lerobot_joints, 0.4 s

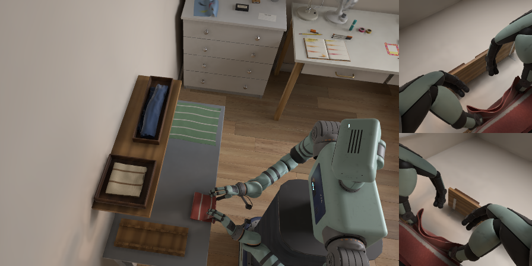R joints 5 18 -40 99 -109 -36 142, 458 -52 842, 87 34 -37, 37 6 93, 46, tips 13 10 105, 18 68 105, 3 68 105. L joints 8 18 -43 97 -108 -36 142, 461 30 843, 85 -38 -36, -36 7 -93, 46, tips 13 -10 104, 18 -68 105, 3 -69 105. Torso joints 245. Base. Camera 514 457 2111, 3 -55 -83, -99 -11 4
{"right_j1.pos": 4.8, "right_j2.pos": 18.0, "right_j3.pos": -40.0, "right_j4.pos": 99.2, "right_j5.pos": -108.9, "right_j6.pos": -35.7, "right_j7.pos": 141.5, "right_grip.pos": 57, "right_thumb_x.pos": 12.7, "right_thumb_y.pos": 9.7, "right_thumb_z.pos": 104.7, "right_index_x.pos": 17.9, "right_index_y.pos": 68.5, "right_index_z.pos": 105.2, "right_middle_x.pos": 3.3, "right_middle_y.pos": 68.5, "right_middle_z.pos": 105.4, "left_j1.pos": 7.9, "left_j2.pos": 17.8, "left_j3.pos": -42.7, "left_j4.pos": 97.2, "left_j5.pos": -108.2, "left_j6.pos": -36.2, "left_j7.pos": 142.1, "left_grip.pos": 57, "left_thumb_x.pos": 13.1, "left_thumb_y.pos": -9.8, "left_thumb_z.pos": 104.2, "left_index_x.pos": 18.1, "left_index_y.pos": -68.3, "left_index_z.pos": 104.9, "left_middle_x.pos": 3.2, "left_middle_y.pos": -69.1, "left_middle_z.pos": 105.2, "t1.pos": 245.3, "forward.pos": 0.0, "left.pos": 0.0, "turn_left.pos": 0.0}

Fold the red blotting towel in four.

{"right_j1.pos": 9.1, "right_j2.pos": 20.0, "right_j3.pos": -45.0, "right_j4.pos": 91.4, "right_j5.pos": -115.6, "right_j6.pos": -51.9, "right_j7.pos": 157.7, "right_grip.pos": 57, "right_thumb_x.pos": 12.8, "right_thumb_y.pos": 9.7, "right_thumb_z.pos": 104.6, "right_index_x.pos": 17.8, "right_index_y.pos": 68.6, "right_index_z.pos": 105.2, "right_middle_x.pos": 3.3, "right_middle_y.pos": 68.6, "right_middle_z.pos": 105.4, "left_j1.pos": 11.7, "left_j2.pos": 19.0, "left_j3.pos": -47.3, "left_j4.pos": 89.8, "left_j5.pos": -114.5, "left_j6.pos": -51.6, "left_j7.pos": 157.4, "left_grip.pos": 57, "left_thumb_x.pos": 13.2, "left_thumb_y.pos": -9.6, "left_thumb_z.pos": 104.2, "left_index_x.pos": 18.1, "left_index_y.pos": -67.9, "left_index_z.pos": 104.9, "left_middle_x.pos": 3.2, "left_middle_y.pos": -68.9, "left_middle_z.pos": 105.2, "t1.pos": 245.3, "forward.pos": 0.0, "left.pos": -0.2, "turn_left.pos": 0.0}
